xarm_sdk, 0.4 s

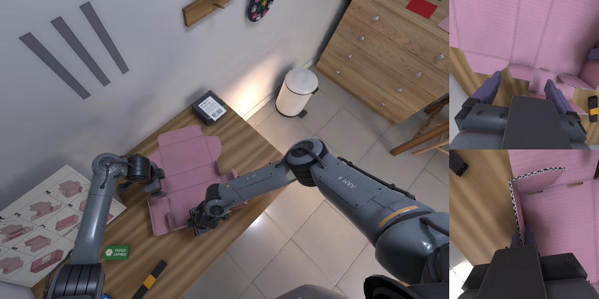R 290 79 24, 6 34 -94, 100 -8 3, 7. L 477 147 105, 1 -3 -100, -100 5 -1, 94. Base. Camera 212 -21 928, 34 -14 -93, -38 -93 0
right.set_servo_cartesian([290.0, 79.4, 24.1, 178.0, -20.0, 86.0])
right.set_gripper_position(64)
left.set_servo_cartesian([477.5, 146.6, 104.9, -179.2, -1.7, -92.8])
left.set_gripper_position(846)
base.move(0.0, 0.0, 0.0)

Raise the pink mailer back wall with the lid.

right.set_servo_cartesian([288.5, 78.8, 12.2, 178.4, -19.9, 85.2])
right.set_gripper_position(0)
left.set_servo_cartesian([484.1, 147.4, 51.7, -180.1, 0.2, -95.3])
base.move(-0.1, 0.1, 0.0)
